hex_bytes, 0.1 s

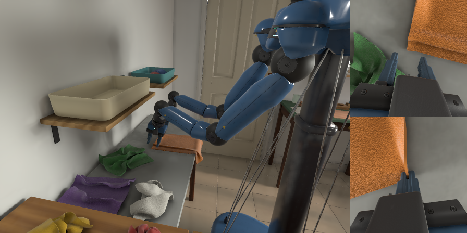R -58 540 1192, -26 96 -14, -95 -23 22, 4. L -107 527 988, -21 96 17, 95 25 -21, 44. Base. Camera 577, 1 35 94, 100 -2 0

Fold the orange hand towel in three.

800800800800800800F048247FB8377547D97FF894800800800
